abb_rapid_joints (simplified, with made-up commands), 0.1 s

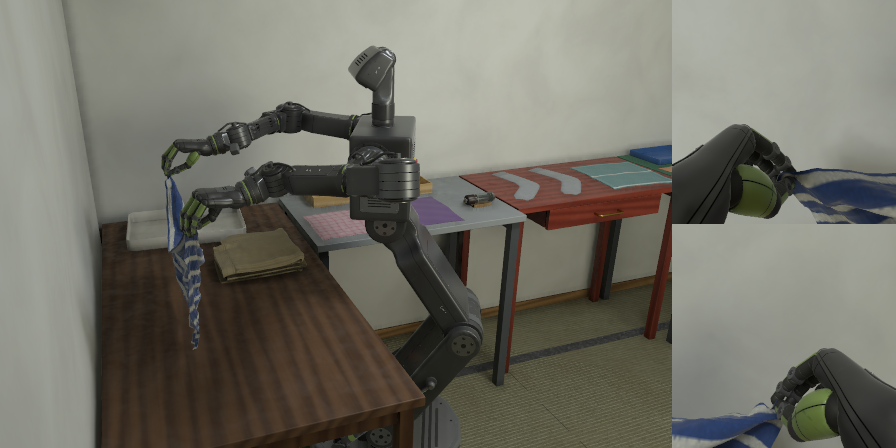R joints 96 12 -91 88 23 -49 78, 616 129 375, 57 31 -76, 67 37 65, 0, tips 15 48 120, 22 54 125, 4 54 125, -12 50 122, -28 51 110. L joints 55 116 -55 132 27 -51 87, 405 523 370, 51 30 -81, -69 -42 -59, 0, tips 17 -47 121, 22 -58 126, 4 -51 124, -13 -50 122, -28 -52 109. Torso joints 444. Base. Camera -127 1755 899, 15 -92 -37, -99 -16 -1
T_ROB_R: MoveAbsJ [95.9,11.9,-91.2,88.3,22.9,-49.0,78.2], v10, fine, tool0;
T_ROB_R: g_MoveTo 0.0;
T_ROB_R: Set_thumb [15.0,48.4,120.4];
T_ROB_R: Set_index [22.3,54.3,124.7];
T_ROB_R: Set_middle [4.3,54.2,125.1];
T_ROB_R: Set_ring [-12.5,49.7,121.9];
T_ROB_R: Set_little [-28.0,51.4,109.6];
T_ROB_L: MoveAbsJ [55.1,115.9,-55.4,132.3,27.4,-50.9,87.1], v10, fine, tool0;
T_ROB_L: g_MoveTo 0.0;
T_ROB_L: Set_thumb [16.6,-47.0,120.9];
T_ROB_L: Set_index [22.2,-57.9,125.9];
T_ROB_L: Set_middle [3.7,-51.5,123.8];
T_ROB_L: Set_ring [-12.6,-50.0,121.6];
T_ROB_L: Set_little [-27.9,-51.6,109.2];
Set_torso [444.2];
Set_base [0.0,0.0,0.0];

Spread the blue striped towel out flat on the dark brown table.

T_ROB_R: MoveAbsJ [95.9,8.2,-91.6,87.7,21.7,-51.6,80.7], v200, fine, tool0;
T_ROB_R: Set_thumb [18.1,65.6,111.3];
T_ROB_R: Set_index [20.2,40.5,118.6];
T_ROB_R: Set_middle [4.9,47.7,121.3];
T_ROB_R: Set_ring [-12.5,50.5,121.9];
T_ROB_L: MoveAbsJ [57.0,120.3,-60.6,129.7,25.4,-43.5,88.1], v300, fine, tool0;
T_ROB_L: Set_thumb [18.4,-65.3,111.7];
T_ROB_L: Set_index [20.0,-39.9,118.5];
T_ROB_L: Set_middle [4.4,-48.2,121.8];
T_ROB_L: Set_ring [-12.6,-50.4,121.6];
T_ROB_L: Set_little [-27.8,-52.4,109.2];
Set_torso [447.1];
Set_base [0.0,-0.2,0.0];
